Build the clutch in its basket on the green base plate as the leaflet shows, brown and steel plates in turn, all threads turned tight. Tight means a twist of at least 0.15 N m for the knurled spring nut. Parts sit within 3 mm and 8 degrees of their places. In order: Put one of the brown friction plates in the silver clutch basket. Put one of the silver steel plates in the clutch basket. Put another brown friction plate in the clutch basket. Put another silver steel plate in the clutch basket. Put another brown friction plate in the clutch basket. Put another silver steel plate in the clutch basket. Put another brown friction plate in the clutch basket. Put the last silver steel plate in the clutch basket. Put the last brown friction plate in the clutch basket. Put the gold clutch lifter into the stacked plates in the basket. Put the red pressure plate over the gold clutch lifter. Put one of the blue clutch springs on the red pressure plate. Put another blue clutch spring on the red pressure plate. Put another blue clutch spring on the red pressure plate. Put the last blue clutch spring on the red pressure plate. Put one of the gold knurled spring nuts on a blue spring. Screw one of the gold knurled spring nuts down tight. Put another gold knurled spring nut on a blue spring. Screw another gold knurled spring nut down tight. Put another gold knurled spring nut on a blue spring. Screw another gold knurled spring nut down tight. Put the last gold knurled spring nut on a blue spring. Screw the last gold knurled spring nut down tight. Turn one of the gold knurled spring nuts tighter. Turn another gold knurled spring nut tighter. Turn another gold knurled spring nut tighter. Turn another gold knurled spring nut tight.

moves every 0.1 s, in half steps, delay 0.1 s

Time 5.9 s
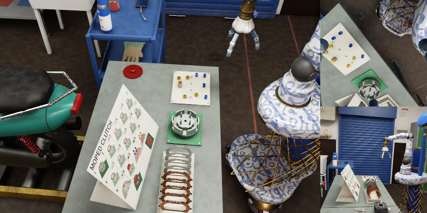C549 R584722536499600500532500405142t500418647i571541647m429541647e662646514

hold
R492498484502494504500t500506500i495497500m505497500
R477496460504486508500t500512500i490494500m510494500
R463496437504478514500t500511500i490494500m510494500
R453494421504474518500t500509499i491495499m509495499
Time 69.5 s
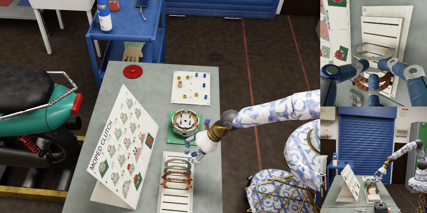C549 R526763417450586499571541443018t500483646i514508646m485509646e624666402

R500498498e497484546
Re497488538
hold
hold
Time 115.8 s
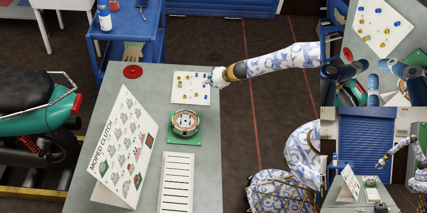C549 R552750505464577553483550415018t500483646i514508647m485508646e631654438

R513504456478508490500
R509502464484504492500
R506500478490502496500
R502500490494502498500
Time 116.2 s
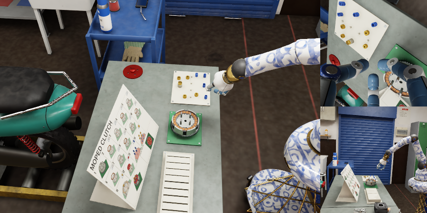C549 R555751496473586543480539410018t500483646i514508647m485508646e634652441

hold
hold
hold
R514514480492496494500t500495501i505503500m496503501
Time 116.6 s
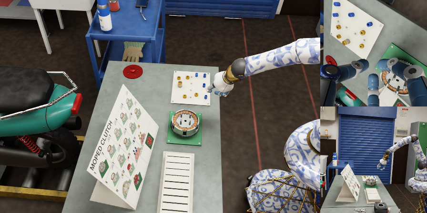C549 R555751494475588541480536409018t500483646i514508647m485508646e634652441

R529530458482492486500t500491501i508505500m492505501
R541540441476488480500t500492500
R545544433472486478500
R547548429468486476500i502501500
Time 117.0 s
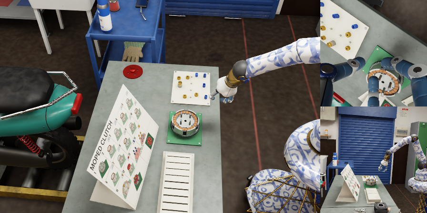C549 R561757486480593530487528405032t500475647i520512647m479512647e635652443

R547550427468488476500
R543556429472488478500
R537562431474490480500
R523560446482494486500
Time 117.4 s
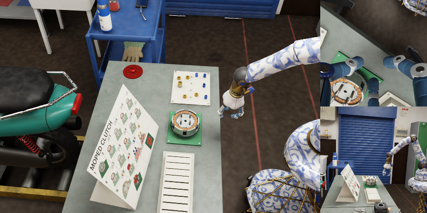C549 R571768471494599509500509400036t500474646i522513647m477513647e634653445

R511550464490496494500
R504528482
R502510494
hold
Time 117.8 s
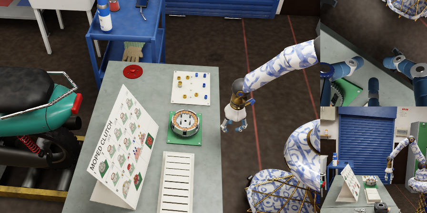C549 R574778462500600500504500400036t500474646i522513647m477513647e628656447

hold
hold
B502496500
B506488500
B510478500
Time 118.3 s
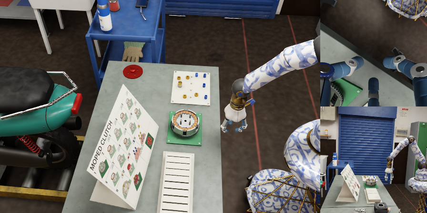C549 R574778462500600500503500400036t500474646i522513647m477513647e628656448

B514469500
B518461501
B521454501
B524448501
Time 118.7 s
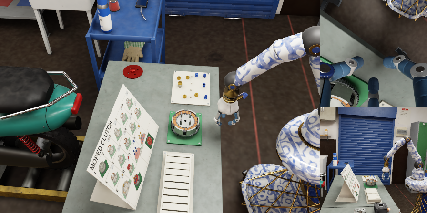C549 R568778471500600500504500400036t500474646i522513647m477513647e620656459

B526442501
B528439501
B529437500
B529436500
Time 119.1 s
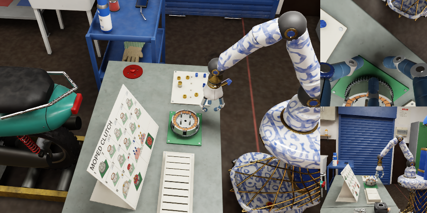C549 R552778495500600500504500400036t500474646i522513647m477513647e606656480

B529436501
B528438501
B526442501
B524447501
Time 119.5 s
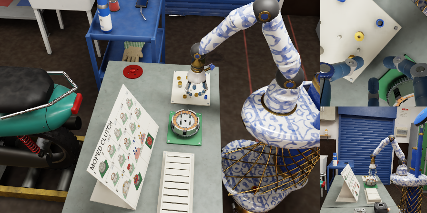C549 R536778520500600500504500400036t500474646i522513647m477513647e589656505

B522453501
B519460500
B515468500
B510476500
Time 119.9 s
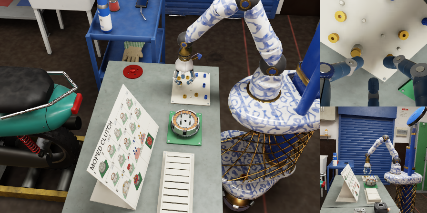C549 R524778536500600500504500400036t500474646i522513647m477513647e577656523

B506486500
hold
hold
hold
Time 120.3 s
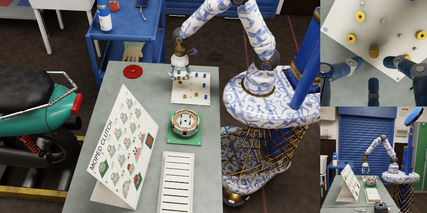C549 R519778544500600500504500400036t500474646i522513647m477513647e573656530

hold
hold
hold
R504518504
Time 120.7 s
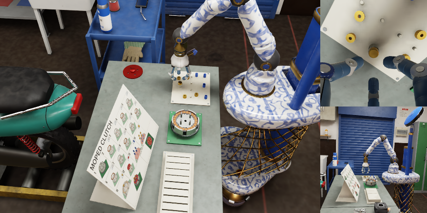C549 R519778544500600500504500400036t500474646i522513647m477513647e573656529

R506536510
R508544512500502500500
R506542510
R504536504
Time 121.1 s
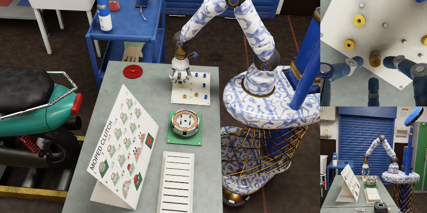C549 R520785546500600500503500400036t500474646i522513647m477513647e569658531

R502526502
R502512500
hold
R500500500
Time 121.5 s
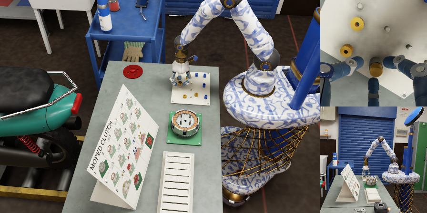C549 R521790546500600500503500400036t500474646i522513647m477513647e566661533

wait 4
R500500502
hold
hold
hold
Rt500505500i495497500m506497499
hold
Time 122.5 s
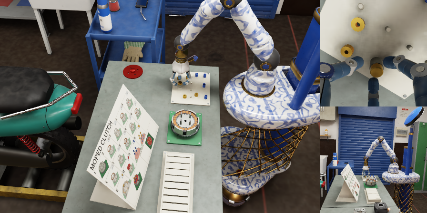C549 R521790546500600500503500400036t500474646i522513647m477513647e566661533

Rt500505500
Rt500505500i495497500m504498500
Rt500505500i495497500m504498500
Rt500505500i498499500m501499500
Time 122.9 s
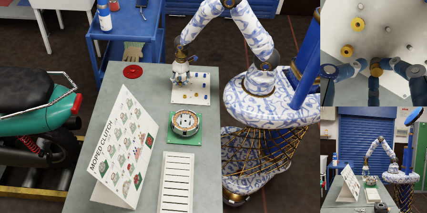C549 R521790546500600500503500400023t500481647i517510647m483510647e566661533

Rt500505500i500500499m499500500
Rt500505500
Rt500505500
Rt500501499i495497498m505498498
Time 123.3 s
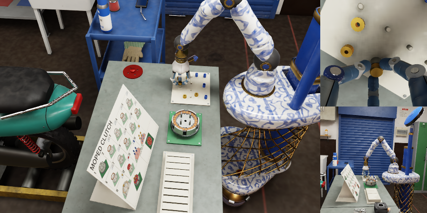C549 R521790546500600500503500400019t500487647i517509647m482510647e566661533

Rt500503497i490495496m509495496
Rt500507496i486492494m513493494
R500486500t500508496
R500464500i488494494
